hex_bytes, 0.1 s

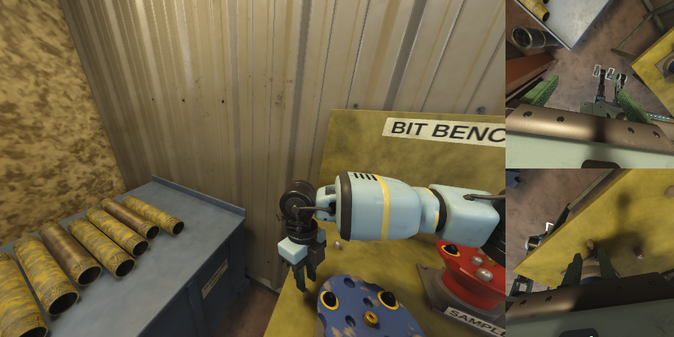R 128 409 259, 15 97 -19, 81 -1 59, 29. L -296 87 85, 0 100 0, 100 0 0, 110. Base. Head 0 24. Camera 471, 0 41 91, 100 0 0

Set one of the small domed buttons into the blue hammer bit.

8067FF8178018017F2BC2800800800800800800000800800800800800
